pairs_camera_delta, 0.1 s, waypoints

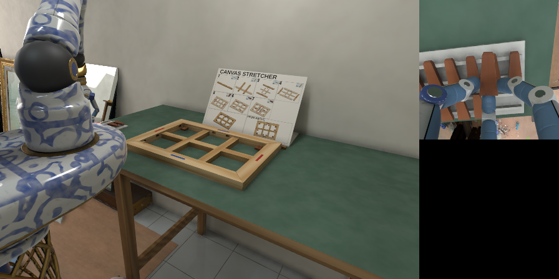R -514 -77 1031, -1 93 37, -93 13 -34, 17, tips 0 -20 148, 15 10 147, -10 5 147. Base. Camera 404, 3 -92 -38

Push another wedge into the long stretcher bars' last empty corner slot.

position x=+90 y=+18 z=-36 rotation rx=-0.9 ry=+8.5 rz=+3.7 grip=-15 thumb thumb_x=+0 thumb_y=+3 thumb_z=-1 index index_x=-3 index_y=-2 index_z=-1 middle middle_x=+2 middle_y=-1 middle_z=-1 | base forward=+0 left=-1 turn_left=+0.0
